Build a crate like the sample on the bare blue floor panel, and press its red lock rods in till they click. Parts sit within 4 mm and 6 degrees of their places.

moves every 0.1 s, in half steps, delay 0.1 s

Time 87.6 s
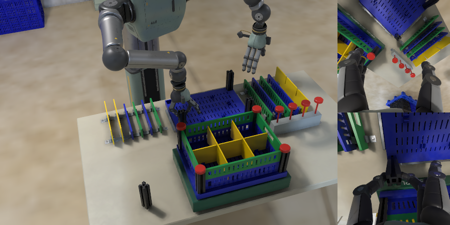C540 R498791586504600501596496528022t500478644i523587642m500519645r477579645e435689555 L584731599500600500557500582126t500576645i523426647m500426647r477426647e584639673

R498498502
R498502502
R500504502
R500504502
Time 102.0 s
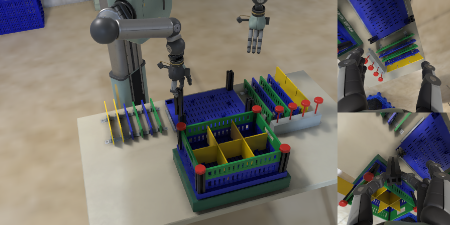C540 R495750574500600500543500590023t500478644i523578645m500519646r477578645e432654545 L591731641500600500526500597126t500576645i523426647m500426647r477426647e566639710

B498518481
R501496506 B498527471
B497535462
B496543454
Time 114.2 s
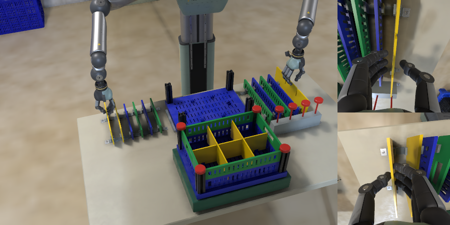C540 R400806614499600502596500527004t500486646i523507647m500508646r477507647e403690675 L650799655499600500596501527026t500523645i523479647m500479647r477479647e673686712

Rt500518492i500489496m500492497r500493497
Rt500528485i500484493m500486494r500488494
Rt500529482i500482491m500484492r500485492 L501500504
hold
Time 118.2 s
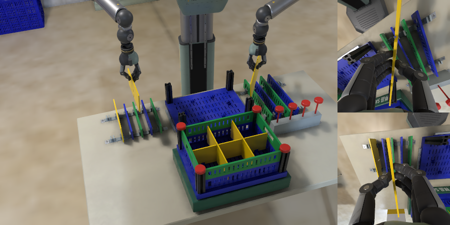C540 R443758622499600500596501527000t500490644i523506646m500506646r477507646e401669680 L594782663499600504592503461000t500509644i523493646m500493646r477493646e657680683

R572464518e525466474 L390494450503546505500e402496407
R548474514e520474482 L395496445504544503500e398498417
R523486507 L394496438501542504500e398496429
L394496436501544504500
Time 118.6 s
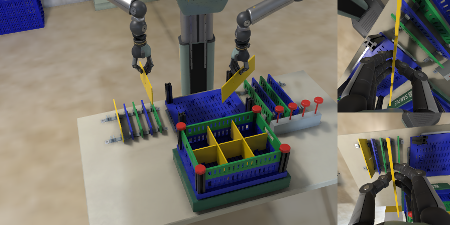C540 R454752624499600500596501526000t500490644i523505646m500506646r477507646e405663677 L573782653498600507576506436000t500509644i523493646m500493646r477493646e640679668

L397496435501544504500
L397496435501544504500
L401496435501542504500
R504496503 L402502438501540504500e381498474
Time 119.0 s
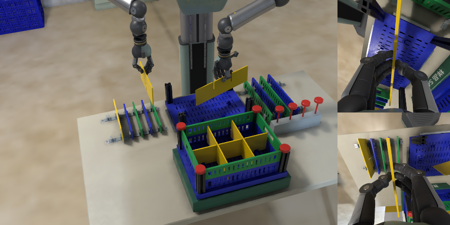C540 R453752624500600500596500526000t500490644i523505646m500506646r477507646e405662676 L546781636498599510547510412000t500509644i523493646m500493646r477493646e610679655

L417520447501536504500
L437536459499528504500t500473483i500516492m500516492r500516492
L466542477497516504500
Rt500526485 L489540492498506502500
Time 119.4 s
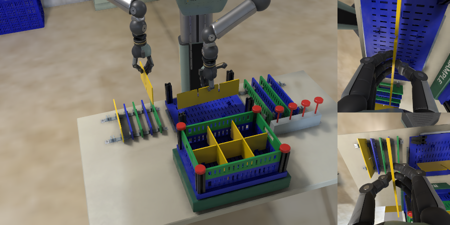C540 R453752624500600500596500526000t500490644i523505646m500506646r477507646e405663676 L531788627497599511527511404000t500509644i523493646m500493646r477493646e591683652

L502524500
hold
hold
hold
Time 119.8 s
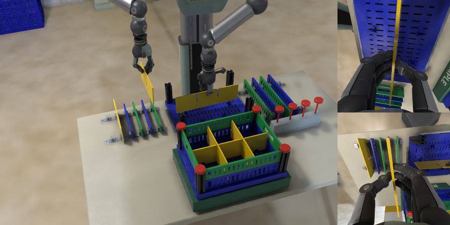C540 R454752624500600500596500527000t500490644i523505646m500506646r477507646e405663676 L531792626497599511527511404000t500509644i523493646m500493646r477493646e590685652

hold
hold
L504496503
L505496503
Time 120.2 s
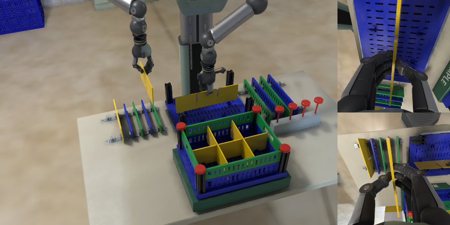C540 R454752624500600500596500526000t500490644i523505646m500506646r477507646e405663676 L531792626497599510527511404000t500509644i523493646m500493646r477493646e590685652

hold
hold
hold
L502504513500500502500
L502508519
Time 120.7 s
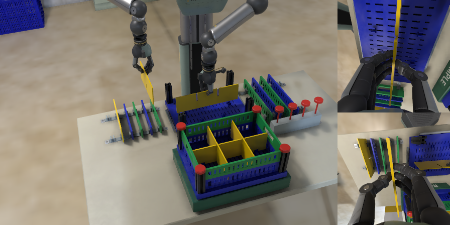C540 R454752624500600500596500526000t500490644i523505646m500506646r477507646e405663676 L531792626497599510527511404000t500509644i523493646m500493646r477493646e591685652

L503504515500500502500
hold
L504498503
Ri500481490m500483491r500484492
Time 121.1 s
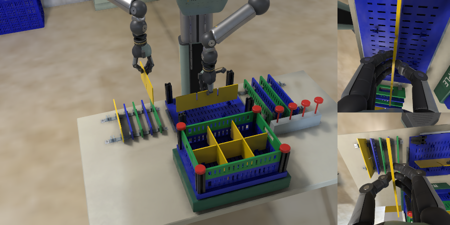C540 R454752624500600500596500526000t500490644i523505646m500506646r477507646e405663676 L532793629496599510527511404000t500509644i523493646m500493646r477493646e592686652

hold
hold
L502498502
L502500502504500501500
L504502501506500501500
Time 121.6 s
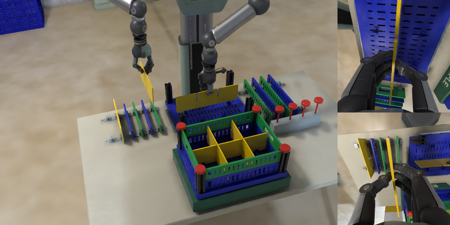C540 R454752624500600500596500526000t500490644i523505646m500506646r477507646e405663676 L532793629496599512527512404000t500509644i523493646m500493646r477493646e592686652

L504502501504500501500
L502504502504500501500
L502508502
L502508502
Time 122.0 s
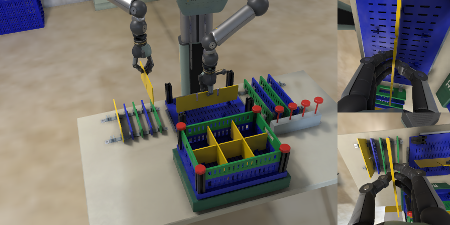C540 R454752624500600500596500526000t500490644i523505646m500506646r477507646e405663676 L532795628495599515527515405000t500509644i523493646m500493646r477493646e591688652

L502508502
L502508502
L502496502
L501496504
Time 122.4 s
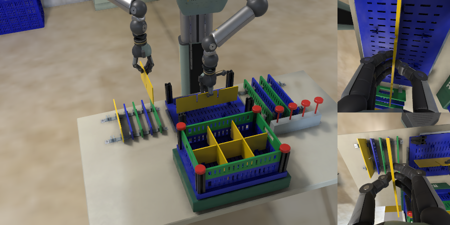C540 R454752625500600500596500526000t500490644i523505646m500506646r477507646e405663676 L532796628495599515527515405000t500509644i523493646m500493646r477493646e591688653

Rt500525486
hold
hold
hold
hold
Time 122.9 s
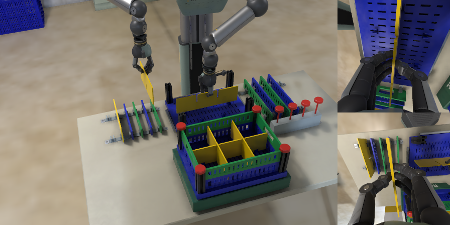C540 R454752624500600500596500526000t500490644i523505646m500506646r477507646e405663676 L532796628495599514527515405000t500509644i523493646m500493646r477493646e591688653

L504502503
L504506503
L503510505t500474484
L501496504
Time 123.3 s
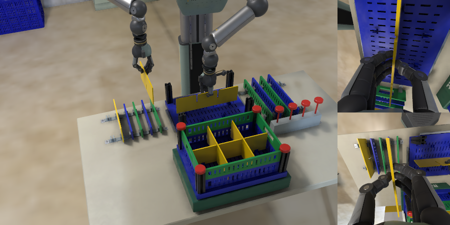C540 R454752625500600500596500526000t500490644i523505646m500506646r477507646e405663676 L532796628495599514527515405000t500509644i523493646m500493646r477493646e591688653

hold
L502498500
hold
hold
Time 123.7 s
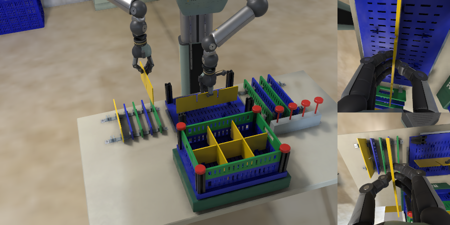C540 R454752624500600500596500526000t500490644i523505646m500506646r477507646e405663676 L532796628495599515527515405000t500509644i523493646m500493646r477493646e591688653

hold
L503486505
L503476505
L502480502
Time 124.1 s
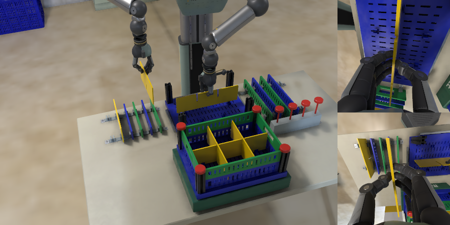C540 R454752624500600500596500526000t500490644i523505646m500506646r477507646e405663676 L532793628495599514527515405000t500509644i523493646m500493646r477493646e592687652

hold
hold
hold
L504498503496500501500
L504498503492500500500
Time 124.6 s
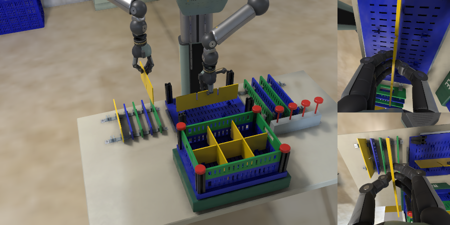C540 R454752624500600500596500526000t500490644i523505646m500506646r477507646e405663676 L532793628495599514527515405000t500509644i523493646m500493646r477493646e592686652

L504498503490500498500
L502500502490500498500
hold
hold
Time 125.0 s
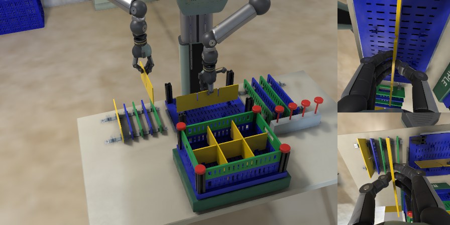C540 R454752624500600500596500527000t500490644i523505646m500506646r477507646e405663676 L532793628496600508527508404000t500509644i523493646m500493646r477493646e594686652

hold
hold
L501500504502500500500
L501504504504500499500
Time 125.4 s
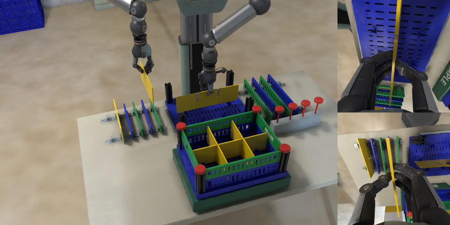C540 R454752624500600500596500526000t500490644i523505646m500506646r477507646e405663676 L532793628496600508527509404000t500509644i523493646m500493646r477493646e593686652

L501506504504500499500
L502506502
L502506502
L502506502
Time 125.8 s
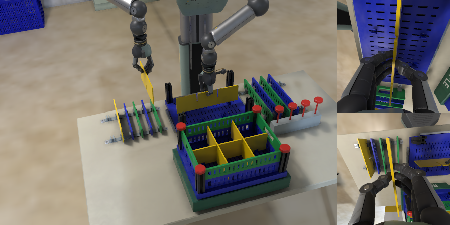C540 R454752624500600500596500526000t500490644i523505646m500506646r477507646e405663676 L532795628497599510527511404000t500509644i523493646m500493646r477493646e592687652

L502508502
L502508502
L502506502
L502504502
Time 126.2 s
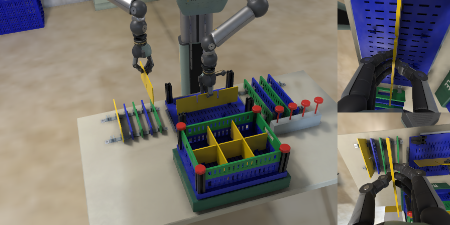C540 R454752624500600500596500526000t500490644i523505646m500506646r477507646e405663676 L532797628497599510527511404000t500509644i523493646m500493646r477493646e591689653

hold
hold
Rt500524487i500480489m500482490
hold
L502502502
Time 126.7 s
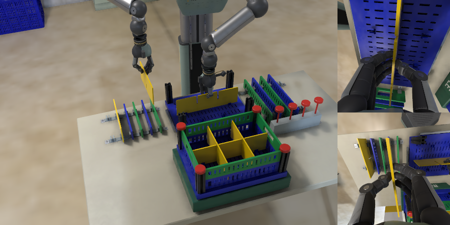C540 R454752624500600500596500526000t500490645i523505646m500506645r477507646e405663676 L532798628497599510527511404000t500509644i523493646m500493646r477493646e591689653

L504508503502500502500
L504510503t500474485i500517492r500517491
hold
hold
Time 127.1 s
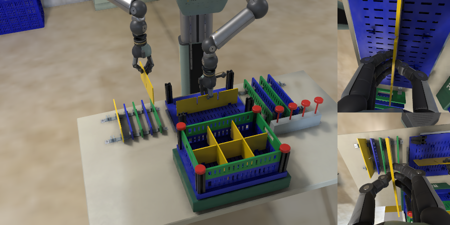C540 R454752624500600500596500526000t500489645i523505646m500506645r477507646e405663676 L532800628496599511527512404000t500509644i523493646m500493646r477493646e591691653

hold
Lt500486493i500509496m500508496r500509496
R505498503 L502498502t500499500i500501500m500501500r500501500
R529500508 L502496502t500501500i500499500m500499500r500499500
R556504515500500498500
R588508521501500496500 L504496503t500500499i500499499m500499499r500499499
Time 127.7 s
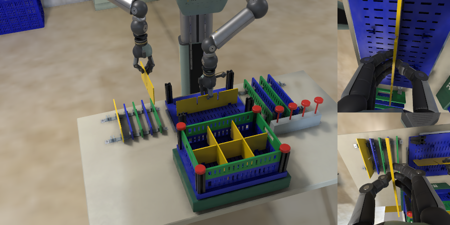C540 R456753625500600500596500526000t500489645i523505646m500506645r477507646e406663675 L532799628496599511527511404002t500511645i523492647m500492647r477492647e591690653

R611512526501500496500e551488447 L504492503t500500499
R624514531501500496500e565488438 L504472503t500504500i500495500m500495500r500495500
R628516532501500496500e574494435 L507448505500498500500t500510499i500491500m500491500r500491500
R628516532501500494500e578500438 L526428513500490498500t500513500i500488500m500488500r500488500
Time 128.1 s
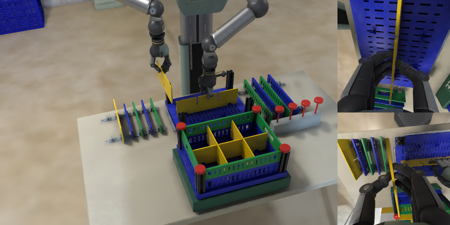C540 R478756630502600501596498526000t500489645i523505646m500506645r477507646e416660664 L532797628496599511527511404005t500512644i523490646m500490646r477490646e592689653

R626514531501500494500e583504441 L550424524498478498500t500513500i500488500m500488500r500488500
R628514532501500494500e593506443 L580450536498464498500t500511501i500489501m500489501r500489501
R630516532501500494500e600510448 L605486545499454496500t500506501
R629516530501500494500e603514455 L615510549499452496500i500496500r500496500
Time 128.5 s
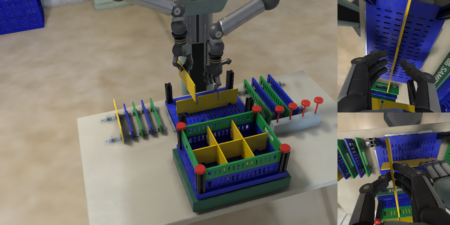C540 R506760636506600502596494526000t500489645i523505646m500506645r477507646e435660651 L542783633496599509542510410032t500526645i523477646m500476646r477477646e607681654

R624516531501500494500e605520462 L615518549499450496500
R613518528501502494500e600524471 L611520548499450496500t500501500
R595526525e586524478 L610520550499450494500
R560532516 L609520548497450495500
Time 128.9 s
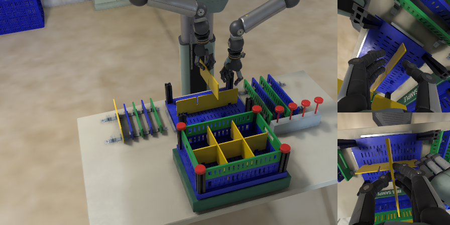C540 R536765643509600503596490525000t500489645i523505646m500506645r477507646e463665642 L571787644496600506576507436038t500529645i523473646m500473647r477473646e637684666

R531534508 L609520548497450495500e591510567
R509522504500500498500 L611520548499450496500e587504576
L609518548498450498500
R496498501498500498500 L606518550498450498500
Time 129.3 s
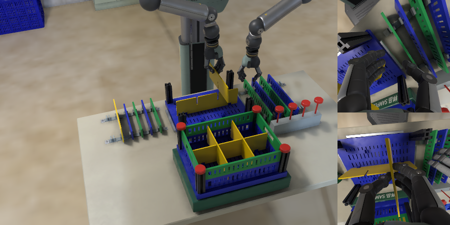C540 R543771644510599504596490525000t500489645i523505646m500506645r477507646e467669640 L596792654498600504595503469039t500529645i523473646m500473647r477473646e657686684

L608520550496450497500
L609522546496450497500
L603526545498452498500
L588536538498460498500e532510578
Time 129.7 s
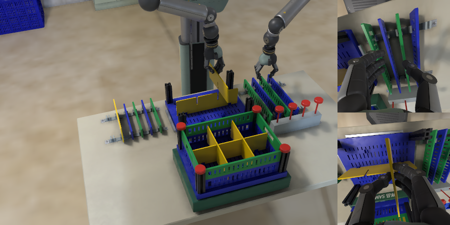C540 R543771644510599503596489525000t500489645i523505646m500506645r477507646e467669640 L620797664498600501600502507039t500529645i523473646m500473647r477473646e671689707

L566548529498470500500e517510550
R496498501 L539548518498482500500
L517540507498490498500
L502522502
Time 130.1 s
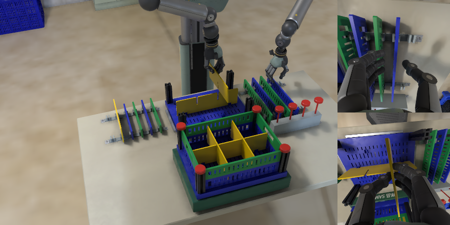C540 R542771644510599503596489525000t500489645i523505646m500506645r477507646e467669640 L633807669499600500596501526039t500529645i523473646m500473647r477473646e673691714

L498506502
L498498502
hold
hold
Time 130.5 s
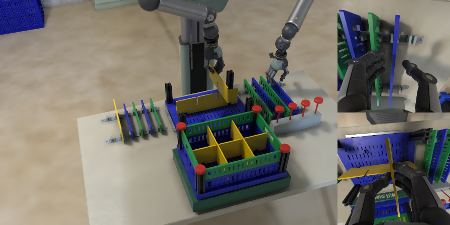C540 R542771644510599503596489525000t500489645i523505646m500506645r477507646e467669640 L634809669500600500596501527039t500529645i523473646m500473647r477473646e673692714

L498498502
R496498501 L496498501
R494498501 L494498501
L494498501
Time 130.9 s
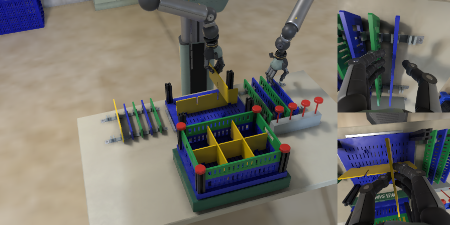C540 R542771644510599503596489525000t500489645i523505646m500506645r477507646e467669640 L633809669500600500596501527039t500529645i523473646m500473647r477473646e673692713

hold
R497498504
hold
hold
R500500500500500502500
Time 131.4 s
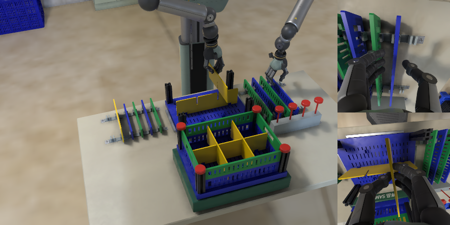C540 R542771644510599503596489525000t500489645i523505646m500506645r477507646e466669640 L633809669500600500596501527039t500529645i523473646m500473647r477473646e673692713

R502502498499502504500
R502504498499502506500
R502504498499502506500
R502502498499502504500
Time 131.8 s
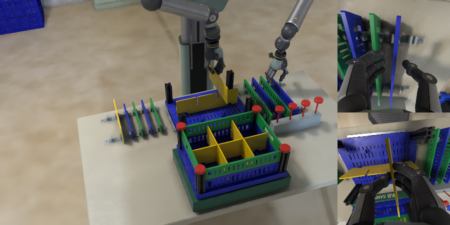C540 R543772644507600503597493524000t500489645i523505646m500506645r477507646e469669640 L633809669500600500596501527039t500529645i523473646m500473647r477473646e673692713

R502502498499502504500r500483491
R502504498499502504500
R502504498499502504500
R500506500
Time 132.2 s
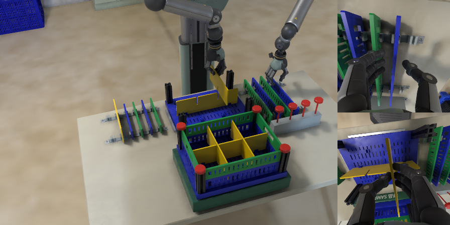C540 R544773643504600503597496523000t500489645i523505646m500506645r477507646e473669640 L633809669500600500596501527039t500529645i523473646m500473647r477473646e673692713

R498508502
R498510502
R498510502
R497510504
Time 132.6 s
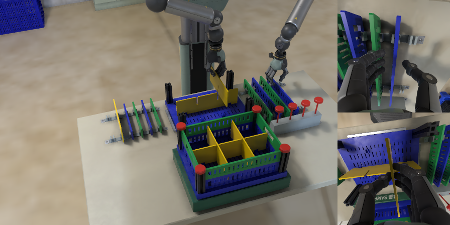C540 R544776642503600503597497523000t500489645i523505646m500506645r477507646e475671640 L633809669500600500596501527039t500529645i523473646m500473647r477473646e673692713

R497506504
R498502502
hold
hold
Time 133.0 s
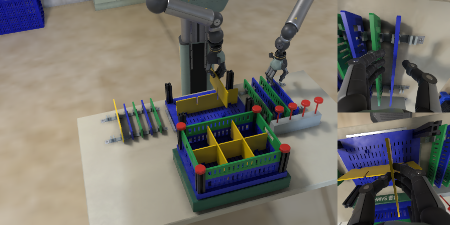C540 R544777643503600503597497523000t500489645i523505646m500506645r477507646e475672640 L633809669500600500596501527039t500529645i523473646m500473647r477473646e673692713

R498514502 L504500478t500499500m500501500
R498530502 L511504453t500495500i500504500m500505500r500504500
R498538502 L518510432t500494500m500506500
R496538499 L521516425t500494500i500504500m500506500r500504500
